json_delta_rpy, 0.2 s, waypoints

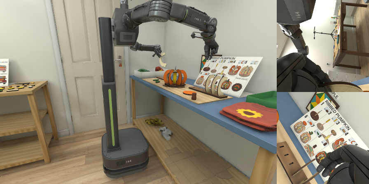R 488 -438 1063, 0 0 -100, 90 43 0, 24, tips 13 21 104, 20 57 105, 5 57 105, -9 33 56, -18 33 50. L 389 37 1068, 19 -74 -65, 73 55 -41, 0, tips 12 -32 104, 20 -44 105, 5 -45 105, -9 -36 47, -18 -35 43. Base. Camera -162 -1119 1088, 26 92 -28, 96 -28 -1

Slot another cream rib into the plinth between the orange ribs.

{"right": {"position": {"x": 0.0, "y": -0.1, "z": 0.1}, "thumb": {"thumb_x": 0.1, "thumb_y": 0.4, "thumb_z": 0.7}, "middle": {"middle_x": 0.6, "middle_y": 0.4, "middle_z": -0.4}, "ring": {"ring_x": 0.0, "ring_y": 0.0, "ring_z": 0.1}, "little": {"little_x": 0.2, "little_y": 0.0, "little_z": 0.0}}, "left": {"position": {"x": -1.1, "y": -1.0, "z": 0.1}, "rotation": {"roll": 0.2, "pitch": -0.2, "yaw": 0.6}, "thumb": {"thumb_x": 5.4, "thumb_y": -33.2, "thumb_z": -20.1}, "index": {"index_x": -5.3, "index_y": 20.8, "index_z": -11.4}, "middle": {"middle_x": -0.8, "middle_y": 17.8, "middle_z": -11.2}, "ring": {"ring_x": -0.3, "ring_y": 0.6, "ring_z": -0.2}, "little": {"little_x": 0.4, "little_y": 0.0, "little_z": -0.1}}, "base": {"forward": -0.1, "left": 0.0, "turn_left": 0.0}}
